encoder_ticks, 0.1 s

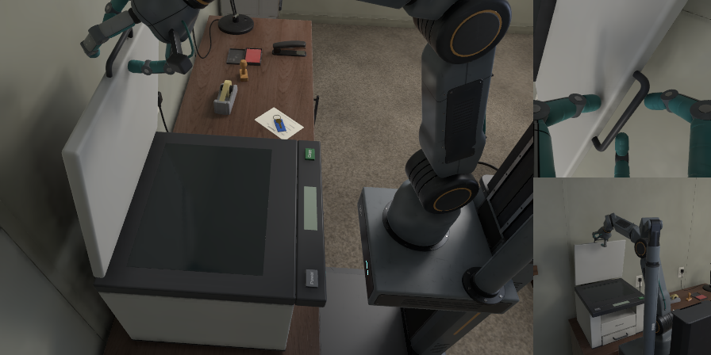R joints -13 12 64 -30 62 -1, 661 89 648, 79 -1 -61, 61 0 79, 58, tips 0 -36 138, 32 18 139, -33 19 139. Torso joints 530. Camera 420 573 960, 2 -64 -76, -100 -6 2
1905,2183,2779,1711,2751,2039,58,0,-36,138,32,18,139,-33,19,139,530

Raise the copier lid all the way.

1909,2198,2759,1715,2738,2039,55,0,-32,137,32,18,139,-33,19,139,530
